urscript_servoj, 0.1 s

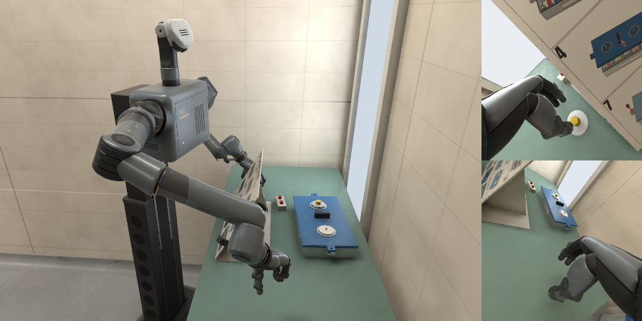R joints 60 82 -81 91 133 -45 -70, 546 -346 139, 0 1 -100, 39 92 1, 58, tips 16 9 123, 27 83 125, 6 84 124, -13 40 66. L joints -61 43 -16 136 -20 -36 55, 247 298 54, 1 0 -100, -99 -13 -1, 43, tips 16 -17 123, 26 -76 125, 6 -77 124, -13 -40 67. Torso joints 799. Base. Camera 758 -1023 810, -36 84 -40, 92 39 -1
servoj([1.0457, 1.4375, -1.4085, 1.5847, 2.3181, -0.7814, -1.2166]) # right
rq_move(102) # right
set_thumb([0.016, 0.009, 0.123]) # right
set_index([0.027, 0.083, 0.125]) # right
set_middle([0.006, 0.084, 0.124]) # right
set_ring([-0.013, 0.040, 0.066]) # right
servoj([-1.0623, 0.7501, -0.2868, 2.3790, -0.3457, -0.6320, 0.9579]) # left
rq_move(142) # left
set_thumb([0.016, -0.017, 0.123]) # left
set_index([0.026, -0.076, 0.125]) # left
set_middle([0.006, -0.077, 0.124]) # left
set_ring([-0.013, -0.040, 0.067]) # left
set_torso([0.799])
set_base([0.000, 0.000, 0.0000])

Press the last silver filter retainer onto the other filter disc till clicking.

servoj([1.0461, 1.4363, -1.4089, 1.5838, 2.3173, -0.7814, -1.2158]) # right
set_index([0.027, 0.084, 0.125]) # right
set_middle([0.006, 0.083, 0.124]) # right
servoj([-1.0809, 0.7159, -0.3088, 2.3601, -0.3898, -0.6058, 0.9548]) # left
set_index([0.027, -0.076, 0.125]) # left
set_base([0.000, 0.000, -0.0001])
